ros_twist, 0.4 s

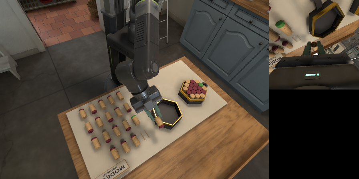R 504 -447 97, 60 4 -80, 41 84 35, 22. Base. Camera 565 -695 632, -32 45 -83, 77 63 4

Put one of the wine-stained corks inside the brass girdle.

twist: {linear: {x: 0.053, y: 0.152, z: 0.086}, angular: {x: 0.72, y: -0.04, z: -0.20}}
gripper: {position: 0.000}
cmd_vel: {linear: {x: 0.000, y: 0.000}, angular: {z: 0.000}}
